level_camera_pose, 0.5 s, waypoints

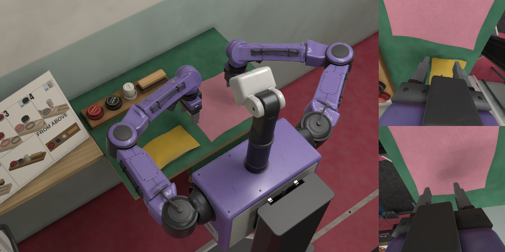R 147 1468 1176, 0 100 -1, -56 1 83, 57. L -29 1467 1054, 0 100 -1, 55 -1 -83, 60. Base. Camera 2368, -2 82 57, 100 2 0
R537867544500600499444501583057 L493867513500600499555499417060 B500500500

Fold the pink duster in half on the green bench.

R543869553499600500443500582060 L499869524500600500556500417060
